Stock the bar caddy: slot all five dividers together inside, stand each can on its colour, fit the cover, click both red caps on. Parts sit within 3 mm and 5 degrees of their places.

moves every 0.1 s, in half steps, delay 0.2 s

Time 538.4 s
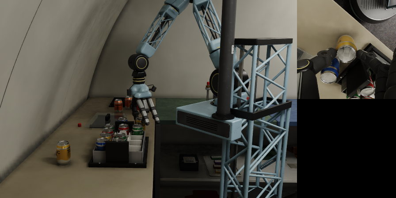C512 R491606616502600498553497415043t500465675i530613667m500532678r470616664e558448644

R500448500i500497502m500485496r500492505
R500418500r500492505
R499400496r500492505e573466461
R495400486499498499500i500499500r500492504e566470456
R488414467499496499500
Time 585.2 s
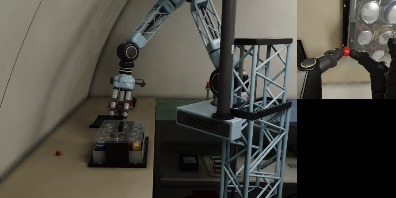C512 R470591596487599492497491400013t500480675i530599675m500516677r470594677e557446640

hold
hold
hold
R499502501504500499500
R497506500510500499500
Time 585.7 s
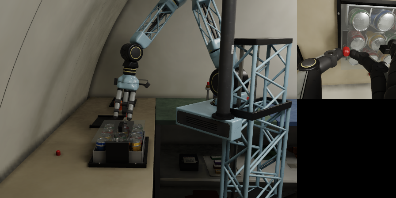C512 R474592593488599491496491401013t500480675i530599675m500516677r470594677e558445638

R496510498511500500500
R496512498508500500500
R499514501
R499516501503500500500t500505498i500499500m500492497
Rt500502499m500497499
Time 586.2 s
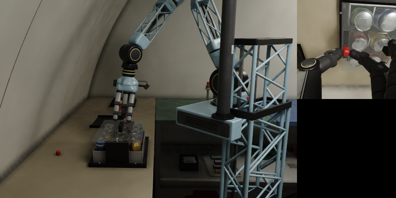C512 R473594593488599497496497400013t500480675i530599675m500516677r470594677e555444633

Rt500499500i500501500m500501500
Ri500501500
Rt500499500m500501500
Rt500499500
Rt500497500m500502500
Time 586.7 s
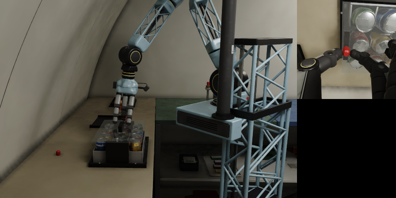C512 R473596593488599498496498400016t500479675i530599675m500518678r470594677e553445633

hold
Ri500505497m500503500r500506497
Ri500514491r500517491
R501494501i500515490m500502500r500520488
R501482501i500516489r500516490
